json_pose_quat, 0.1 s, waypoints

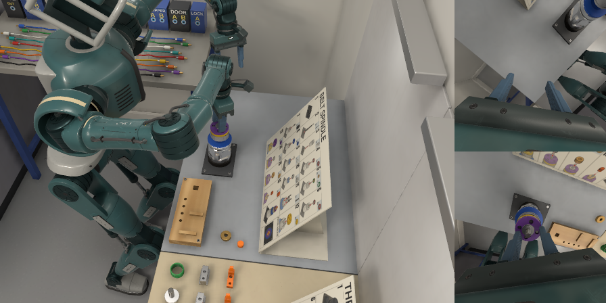R 385 -9 176, 0 -1 -100, 51 -86 0, 36. L 386 259 180, 13 -22 -97, -87 -50 0, 66. Base. Camera 517 -911 1103, -8 65 -76, 99 13 1
{"right": {"position": [0.385, -0.009, 0.176], "rotation": [0.002, 0.965, 0.264, -0.003], "gripper": 0.036}, "left": {"position": [0.386, 0.259, 0.180], "rotation": [0.065, 0.859, -0.496, 0.111], "gripper": 0.066}, "base": [0.000, 0.000, 0.000]}

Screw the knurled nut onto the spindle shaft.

{"right": {"position": [0.372, -0.042, 0.187], "rotation": [0.002, 0.965, 0.263, -0.002]}, "left": {"position": [0.386, 0.258, 0.181], "rotation": [0.064, 0.861, -0.492, 0.111]}, "base": [-0.001, 0.000, 0.000]}
